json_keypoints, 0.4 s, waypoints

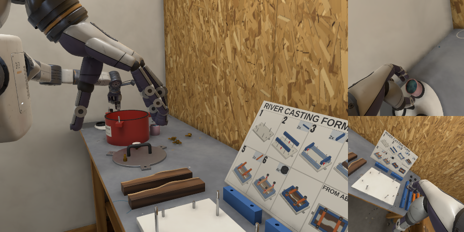R 344 -480 347, 0 0 -100, 100 0 0, 96, tips 15 -12 123, 21 106 124, 4 106 125, -13 107 122, -28 104 102. L 468 770 94, 1 8 -100, -5 -100 -8, 50, tips 15 -14 124, 24 -79 125, 6 -80 125, -10 -40 67, -21 -39 60. Camera 304 -891 450, 28 93 -24, 95 -30 -2
{"right": {"points": [343.8, -480.4, 467.2, 285.8, -480.4, 347.3, 401.8, -480.4, 347.2], "thumb": [14.9, -12.0, 123.1], "index": [21.1, 105.6, 124.2], "middle": [3.9, 106.3, 125.3], "ring": [-12.6, 106.7, 121.6], "little": [-28.1, 104.4, 102.2]}, "left": {"points": [467.3, 760.3, 213.6, 466.3, 735.5, 91.1, 469.7, 805.3, 97.0], "thumb": [15.2, -14.4, 124.4], "index": [23.9, -79.4, 125.3], "middle": [6.1, -79.6, 125.1], "ring": [-10.0, -40.4, 66.6], "little": [-21.5, -39.1, 60.1]}}

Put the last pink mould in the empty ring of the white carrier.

{"right": {"points": [343.8, -480.4, 467.5, 285.8, -480.3, 347.5, 401.8, -480.4, 347.5]}, "left": {"points": [422.7, 748.0, 248.5, 435.6, 715.4, 128.4, 409.4, 781.2, 128.6], "thumb": [15.3, -13.6, 124.4], "index": [23.9, -80.0, 125.3], "middle": [6.1, -79.9, 125.1], "ring": [-10.0, -40.4, 65.6], "little": [-21.3, -39.2, 60.2]}}
